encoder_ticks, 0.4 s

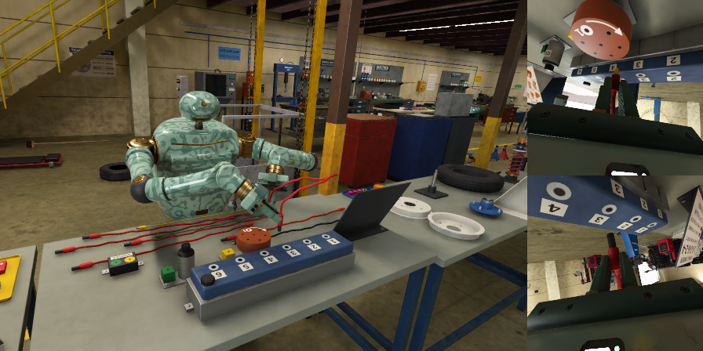R joints 93 12 -65 74 83 -62 24, 699 67 201, 52 63 -57, -77 64 0, 15. L joints 92 48 -68 119 88 -78 55, 571 109 180, 55 -45 -70, 63 77 0, 12. Torso joints 212. Base. Camera 1445 -431 627, -82 48 -31, 49 87 6
3103,2185,1307,2890,2987,1342,2323,15,3094,2591,1273,3406,3048,1164,2668,12,212,0,0,2048

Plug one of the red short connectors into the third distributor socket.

3071,2116,1302,2775,2956,1408,2242,0,3032,2544,1252,3353,2949,1211,2646,0,212,0,0,2048
